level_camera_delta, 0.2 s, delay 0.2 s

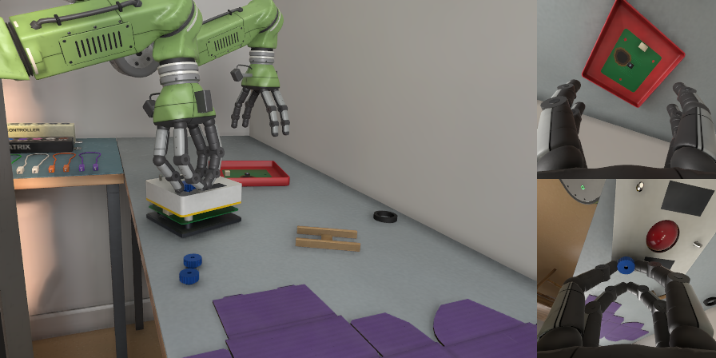R -106 178 630, 17 98 -12, 58 0 81, 19, tips 18 -18 146, 18 18 145, -18 6 146, -18 -5 146. L -17 143 1032, 0 100 0, -70 0 72, 126, tips 18 73 147, 18 -73 147, -18 -73 147, -18 73 147. Base. Camera 270, 1 26 97, 100 -4 0

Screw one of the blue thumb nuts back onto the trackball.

R486500493499611500486t500503499i500497499m500497498r500504498 L500500500t500500500i500500500m500500500r500500500 B500500500
